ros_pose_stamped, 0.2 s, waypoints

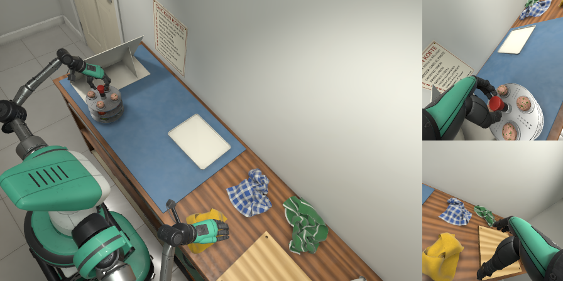R 378 -387 304, 21 -11 -97, 88 -41 24, 96, tips 15 -12 123, 21 106 124, 4 106 125, -13 107 122, -28 104 102. L 438 489 222, 1 -1 -100, -89 46 -1, 34, tips 15 -22 124, 24 -71 125, 7 -71 125, -9 -40 58, -22 -40 52. Base. Camera 116 -484 1354, 42 31 -85, 74 -65 13
right_pose: {position: {x: 0.3778, y: -0.3873, z: 0.3038}, orientation: {x: 0.837, y: 0.534, z: 0.062, w: 0.102}}
right_gripper: {position: 0.0960}
right_thumb: {thumb_x: 0.0150, thumb_y: -0.0120, thumb_z: 0.1231}
right_index: {index_x: 0.0211, index_y: 0.1057, index_z: 0.1242}
right_middle: {middle_x: 0.0040, middle_y: 0.1062, middle_z: 0.1253}
right_ring: {ring_x: -0.0125, ring_y: 0.1067, ring_z: 0.1216}
right_little: {little_x: -0.0281, little_y: 0.1044, little_z: 0.1022}
left_pose: {position: {x: 0.4383, y: 0.4885, z: 0.2221}, orientation: {x: -0.522, y: 0.853, z: -0.004, w: 0.001}}
left_gripper: {position: 0.0337}
left_thumb: {thumb_x: 0.0153, thumb_y: -0.0222, thumb_z: 0.1242}
left_index: {index_x: 0.0244, index_y: -0.0712, index_z: 0.1252}
left_middle: {middle_x: 0.0066, middle_y: -0.0708, middle_z: 0.1253}
left_ring: {ring_x: -0.0091, ring_y: -0.0405, ring_z: 0.0580}
left_little: {little_x: -0.0218, little_y: -0.0402, little_z: 0.0525}
base: {forward: 0.0000, left: 0.0000, turn_left: 0.000}

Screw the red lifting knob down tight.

right_pose: {position: {x: 0.3782, y: -0.3873, z: 0.3039}, orientation: {x: 0.837, y: 0.534, z: 0.062, w: 0.102}}
right_thumb: {thumb_x: 0.0149, thumb_y: -0.0119, thumb_z: 0.1231}
left_pose: {position: {x: 0.4388, y: 0.4880, z: 0.2216}, orientation: {x: -0.691, y: 0.723, z: -0.005, w: 0.000}}
left_gripper: {position: 0.0381}
left_thumb: {thumb_x: 0.0153, thumb_y: -0.0208, thumb_z: 0.1242}
left_index: {index_x: 0.0244, index_y: -0.0730, index_z: 0.1252}
left_middle: {middle_x: 0.0066, middle_y: -0.0736, middle_z: 0.1253}
left_ring: {ring_x: -0.0091, ring_y: -0.0405, ring_z: 0.0590}
left_little: {little_x: -0.0217, little_y: -0.0402, little_z: 0.0535}
